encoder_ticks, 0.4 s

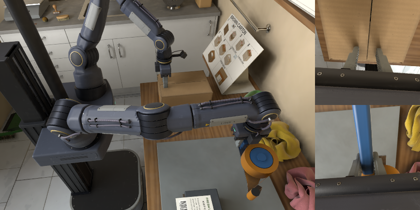R joints 16 69 44 25 -53 92 -90, 678 -299 988, 1 13 -99, 100 -1 1, 22. L joints -23 33 -2 102 -22 54 34, 438 84 996, 0 0 -100, -3 -100 0, 36. Torso joints 562. Base. Camera 351 -725 1657, 4 71 -71, 99 -10 -5
2234,2835,2552,2327,1443,3095,1029,22,1786,2427,2021,3211,1800,2661,2434,36,562,0,0,2048

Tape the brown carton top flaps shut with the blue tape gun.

2240,2824,2665,2382,1601,3072,1070,0,1788,2437,2019,3214,1798,2648,2433,36,562,0,0,2048
